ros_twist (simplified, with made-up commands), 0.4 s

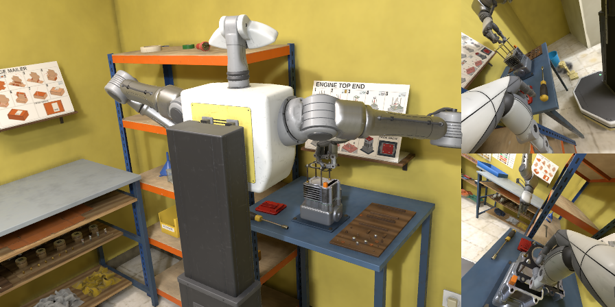R 467 -55 231, -10 9 -99, 14 99 7, 1, tips 18 38 122, 19 63 124, 7 47 73, -11 45 64. L 311 359 116, 0 0 -100, -30 95 0, 74, tips 9 10 133, 16 -112 134, 6 -47 81, -11 -43 72. Base. Camera -934 -777 817, 73 61 -31, 62 -78 -8

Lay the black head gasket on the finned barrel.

right_twist: {linear: {x: -0.001, y: 0.002, z: -0.013}, angular: {x: 0.00, y: 0.00, z: 0.00}}
right_gripper: {position: 0.000}
right_thumb: {thumb_x: 0.000, thumb_y: 0.000, thumb_z: 0.000}
right_index: {index_x: 0.000, index_y: 0.000, index_z: 0.000}
right_middle: {middle_x: 0.000, middle_y: 0.000, middle_z: 0.000}
right_ring: {ring_x: 0.000, ring_y: 0.000, ring_z: 0.000}
left_twist: {linear: {x: 0.000, y: 0.000, z: 0.000}, angular: {x: 0.00, y: 0.00, z: 0.00}}
left_gripper: {position: 0.074}
left_thumb: {thumb_x: 0.000, thumb_y: 0.000, thumb_z: 0.000}
left_index: {index_x: 0.000, index_y: 0.000, index_z: 0.000}
left_middle: {middle_x: 0.000, middle_y: 0.000, middle_z: 0.000}
left_ring: {ring_x: 0.000, ring_y: 0.000, ring_z: 0.000}
cmd_vel: {linear: {x: 0.000, y: 0.000}, angular: {z: 0.000}}
